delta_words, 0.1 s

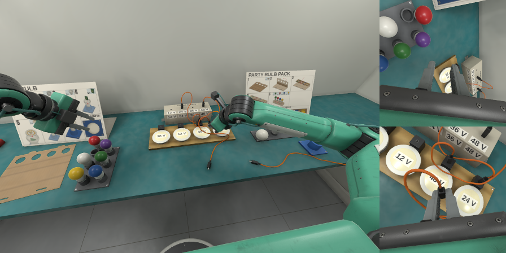R 102 420 471, -30 79 54, 64 -25 73, 11. L -365 321 365, 16 84 52, 31 -54 78, 28. Base. Camera 540, 0 68 74, 100 0 0

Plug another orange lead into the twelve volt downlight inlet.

R left 60 up 8 away 17 tipaway 1 cw 4 tipleft 12 close 11 L right 0 tipaway 0 B500500500
